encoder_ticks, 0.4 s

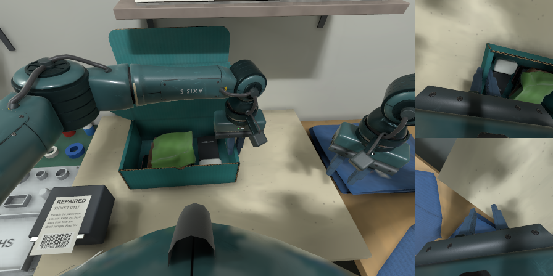R joints 95 80 -103 129 -94 83 -95, 336 -320 104, 0 0 -100, 59 81 0, 34. L joints 86 -3 -96 75 -92 84 -101, 439 -93 78, 0 1 -100, -2 100 1, 9. Torso joints 431. Base. Head -3 48. Camera 108 -4 497, 67 -4 -74, -5 -100 0
3130,2957,879,3510,975,2997,967,34,3028,2013,953,2897,998,3000,902,9,431,0,0,2048,2013,2594

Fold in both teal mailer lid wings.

3130,2957,879,3511,975,2997,967,34,3027,1964,953,2851,996,3001,897,0,431,0,0,2048,2013,2594
